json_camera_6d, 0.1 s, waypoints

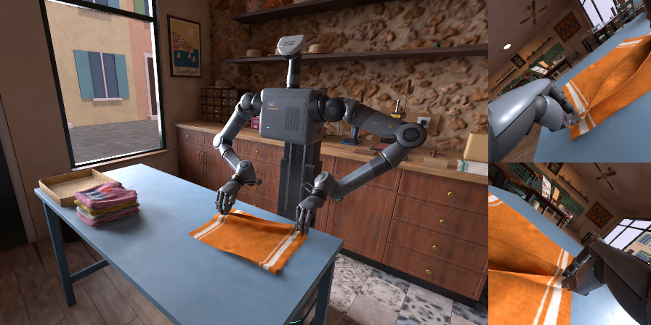R -81 211 1080, -23 97 1, -57 -13 -81, 0, tips 17 36 124, 24 50 125, 6 52 127, -13 47 121. L 214 252 963, -25 97 3, 58 12 80, 0, tips 15 -39 124, 24 -48 124, 6 -49 125, -13 -47 121. Base. Camera 562, 2 -95 -30
{"right": {"position": [-0.081, 0.211, 1.080], "rotation": [0.789, 0.188, -0.585, -0.571, -0.128, -0.811], "gripper": 0.000, "thumb": [0.017, 0.036, 0.124], "index": [0.024, 0.050, 0.125], "middle": [0.006, 0.052, 0.127], "ring": [-0.013, 0.047, 0.121]}, "left": {"position": [0.214, 0.252, 0.963], "rotation": [-0.774, -0.220, 0.594, 0.582, 0.121, 0.804], "gripper": 0.000, "thumb": [0.015, -0.039, 0.124], "index": [0.024, -0.048, 0.124], "middle": [0.006, -0.049, 0.125], "ring": [-0.013, -0.047, 0.121]}, "base": [0.000, 0.000, 0.000]}

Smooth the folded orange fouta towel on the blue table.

{"right": {"position": [-0.079, 0.215, 1.086], "rotation": [0.789, 0.189, -0.585, -0.570, -0.130, -0.811], "gripper": 0.000, "thumb": [0.022, 0.074, 0.105], "index": [0.022, 0.027, 0.113], "middle": [0.006, 0.038, 0.119], "ring": [-0.013, 0.048, 0.121]}, "left": {"position": [0.218, 0.256, 0.969], "rotation": [-0.774, -0.220, 0.594, 0.582, 0.121, 0.804], "gripper": 0.000, "thumb": [0.022, -0.075, 0.105], "index": [0.022, -0.028, 0.113], "middle": [0.006, -0.037, 0.119], "ring": [-0.012, -0.048, 0.121]}, "base": [0.000, 0.000, 0.000]}
